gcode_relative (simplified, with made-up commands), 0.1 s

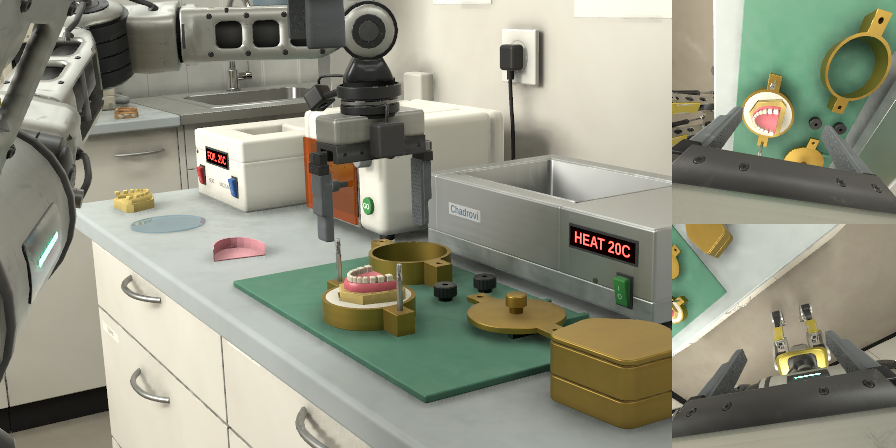R 278 28 1250, 0 0 -100, 0 -100 0, 110. L 383 490 1015, 0 0 -100, 93 36 0, 110. Base. Camera 212 -593 1271, 11 97 -23, 99 -13 -4

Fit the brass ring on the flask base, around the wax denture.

T2 G91 G1 X10.4 Y19.8 Z1.6 A-0.1 B0.1 C-0.2 S110.0
